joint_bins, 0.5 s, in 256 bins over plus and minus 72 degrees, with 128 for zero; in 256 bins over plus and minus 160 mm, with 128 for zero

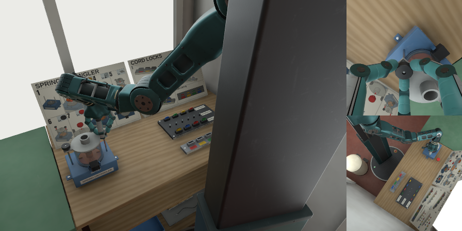R joints -61 32 63 -37 -111 -71, 350 355 162, 0 0 -100, -54 84 0, 24, tips 0 -20 152, 17 10 152, -18 10 152. Torso joints 824. Base. Camera -381 247 759, 78 -18 -60, -23 -97 0

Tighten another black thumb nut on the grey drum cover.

127 123 137 124 138 108 49 128 114 133 144 137 136 112 137 137 128 128 128 128
